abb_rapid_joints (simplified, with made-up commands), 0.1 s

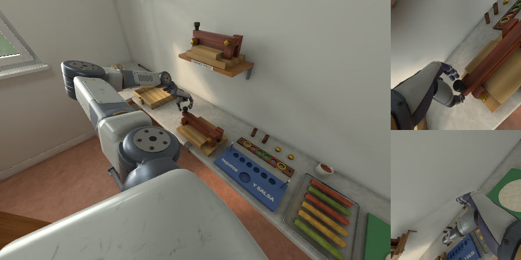R joints 19 30 5 130 -119 68 -89, 521 -162 368, 26 96 -9, 92 -27 -27, 96, tips 15 -12 123, 21 106 124, 4 106 125, -13 107 122, -28 104 102. L joints 71 112 -94 86 126 -38 -43, 329 689 147, 1 -1 -100, -100 -2 -1, 46, tips 15 -16 124, 24 -77 125, 6 -78 125, -10 -40 66, -21 -40 59. Torso joints 781. Base. Head 63 46. Camera 86 72 634, 31 62 -72, 89 -45 0
T_ROB_R: MoveAbsJ [18.9,29.9,5.2,129.9,-118.9,68.2,-88.6], v10, fine, tool0;
T_ROB_R: g_MoveTo 96.0;
T_ROB_R: Set_thumb [14.9,-12.0,123.1];
T_ROB_R: Set_index [21.1,105.6,124.2];
T_ROB_R: Set_middle [3.9,106.3,125.3];
T_ROB_R: Set_ring [-12.6,106.7,121.6];
T_ROB_R: Set_little [-28.1,104.4,102.2];
T_ROB_L: MoveAbsJ [71.1,111.8,-94.4,86.3,125.7,-37.5,-43.3], v10, fine, tool0;
T_ROB_L: g_MoveTo 46.2;
T_ROB_L: Set_thumb [15.1,-16.1,124.3];
T_ROB_L: Set_index [23.8,-77.1,125.4];
T_ROB_L: Set_middle [6.3,-77.6,124.8];
T_ROB_L: Set_ring [-10.1,-39.9,65.5];
T_ROB_L: Set_little [-21.1,-39.5,59.0];
Set_torso [781.0];
Set_base [0.0,0.0,0.0];
Set_head [63.0,46.1];

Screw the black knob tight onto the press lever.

T_ROB_L: MoveAbsJ [70.9,112.4,-94.4,87.3,125.4,-37.1,-42.9], v40, fine, tool0;
T_ROB_L: g_MoveTo 26.2;
T_ROB_L: Set_thumb [15.7,-28.8,123.3];
T_ROB_L: Set_index [23.3,-68.4,124.9];
T_ROB_L: Set_middle [6.3,-69.6,124.3];
T_ROB_L: Set_little [-20.8,-39.6,59.1];
Set_head [62.9,46.0];
